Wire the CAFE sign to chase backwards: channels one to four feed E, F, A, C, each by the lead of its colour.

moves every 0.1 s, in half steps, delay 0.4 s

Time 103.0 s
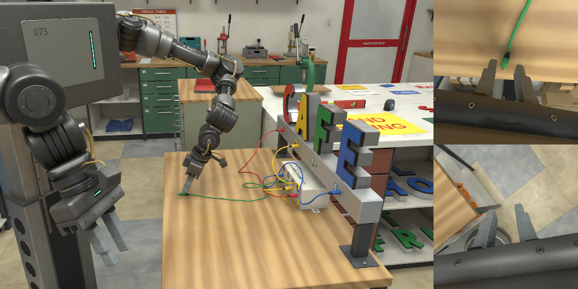C522 R462599365539591488471500404028e386527339 L472654517461592504491500400028e509560566

hold
L500500502500500500472
hold
L500500500
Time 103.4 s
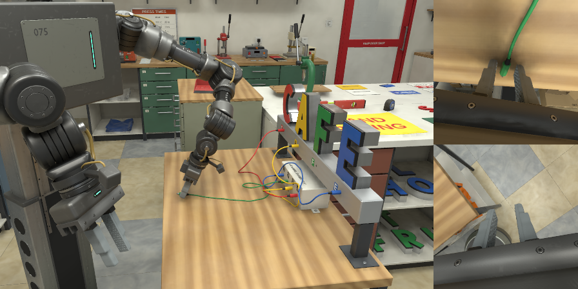C522 R462599365539591488471500404028e386527339 L471658517461592503491500400028e507563566

hold
hold
hold
hold
hold
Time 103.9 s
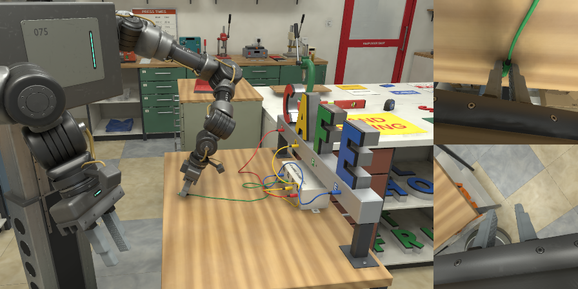C522 R462599365539591488471500404028e386527339 L471658517461592503491500400011e507563566

L514476497500496500500
L530452493500486500500
L557436485502462500500
L575436481504436502500
L584446478506422501500
L584458476506416501500
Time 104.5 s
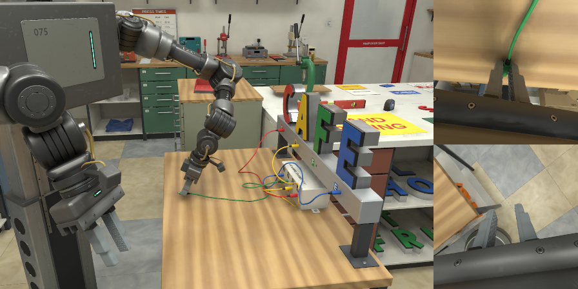C522 R462599365539591488471500404028e386527339 L472656517461592502493500400010e507563566

L578468477506416503500
L576472477504416504500
L572476479504416504500e491480535
L571478481504416504500e491482531
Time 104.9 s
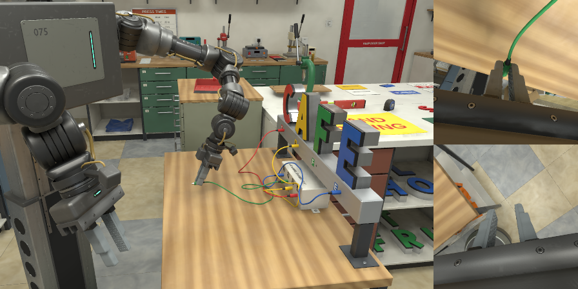C522 R462599365539591488471500404028e386527339 L486644514462592489535503406010e508554574

L571478481503416506500e490488527
L569478482503416506500e490490525
L569478482501416506500
L569478484500416504500
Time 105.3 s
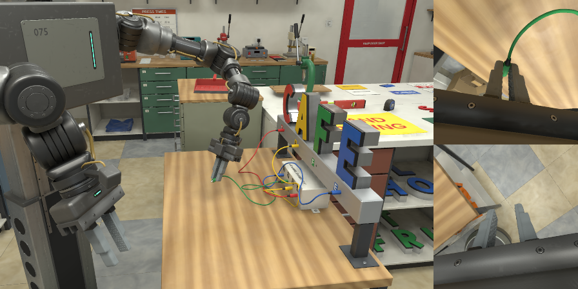C522 R462599365539591488471500404028e386527339 L501639510471592473580507440010e506550581

L569478486501416506500
L569478486499416506500
L571478487499416506500
L571478487496416504500
